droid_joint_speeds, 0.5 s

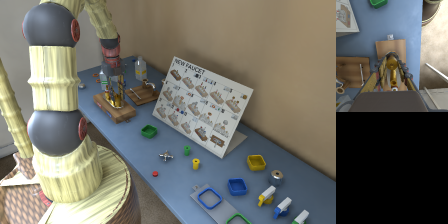R joints -48 25 33 83 0 39 143, 434 447 107, 0 0 -100, -100 9 0, 32. Torso joints 284. Base. Camera -94 -550 809, 52 62 -59, 76 -65 0

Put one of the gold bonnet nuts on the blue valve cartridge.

[0.00, 0.00, 0.00, 0.00, 0.00, 0.00, 0.63, 0.64, 0.000, 0.000, 0.000, 0.000]
